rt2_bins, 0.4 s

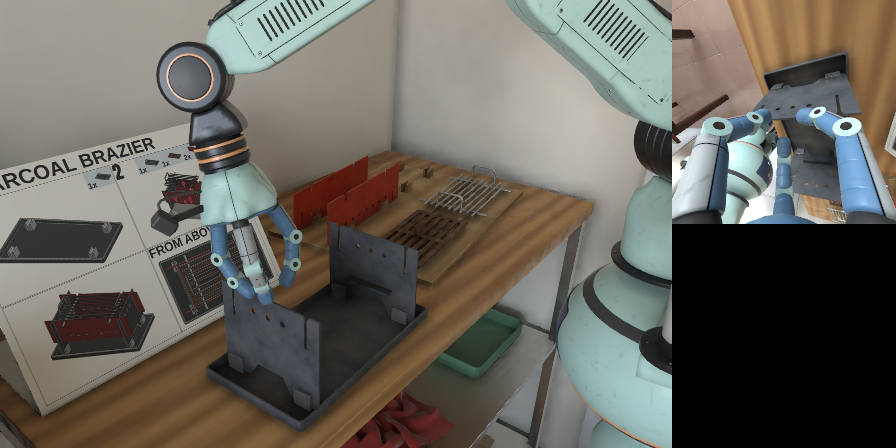R 350 415 156, -31 -5 -95, 68 -71 -19, 34, tips 0 -25 147, 22 12 147, -22 13 146. Base. Camera -95 831 525, 57 -70 -43, -77 -63 1

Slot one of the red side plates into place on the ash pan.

0 145 76 138 138 100 97 134 128 114 128 140 135 128 116 135 128 128 128 128
